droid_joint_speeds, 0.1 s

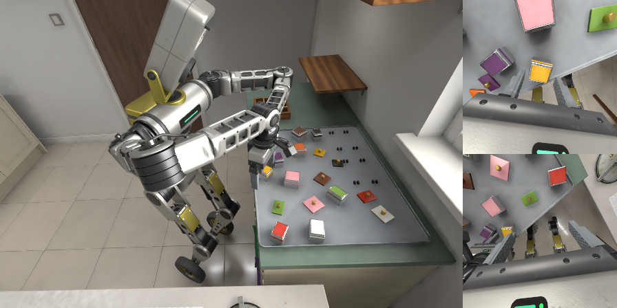R joints 118 22 -105 100 -65 82 -107, 401 -44 208, 0 0 -100, 0 -100 0, 110. L joints 88 38 -95 122 85 -86 72, 345 108 73, -1 0 -100, -20 -98 0, 58. Torso joints 413. Base. Camera 599 -512 753, -41 62 -67, 87 49 -8

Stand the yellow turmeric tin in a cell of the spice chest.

[0.00, 0.00, 0.00, 0.00, 0.00, 0.00, 0.00, 0.00, -0.16, 0.01, -0.08, -0.05, -0.19, 0.13, -0.04, 0.47, 0.000, 0.000, 0.000, 0.00]
